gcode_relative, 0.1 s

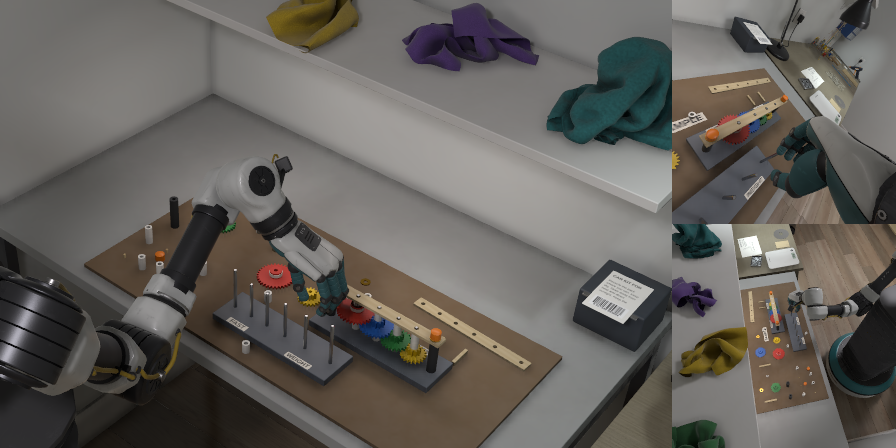R 542 -285 146, 0 0 -100, 16 -99 0, 22, tips 15 29 124, 21 65 125, 4 65 125, -12 65 122, -28 67 109. Base. Camera -650 -834 1263, 73 32 -60, 44 -90 5

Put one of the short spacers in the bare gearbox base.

G91 G1 X-0.4 Y0.3 Z0.3 A0.0 B0.0 C0.0 S21.3
M100 (base) 1.9 29.3 -1.3
